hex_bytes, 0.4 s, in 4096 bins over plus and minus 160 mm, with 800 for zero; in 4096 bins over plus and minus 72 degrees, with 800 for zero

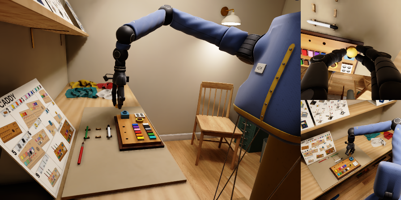R -150 314 904, -1 100 -1, -40 0 92, 25, tips 0 -24 176, 15 24 178, -15 24 178. Base. Camera 1237, 2 30 96, 100 -8 0

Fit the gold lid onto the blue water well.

68E7CE8CF8097F9633EE3800800800800800800800800800800800800
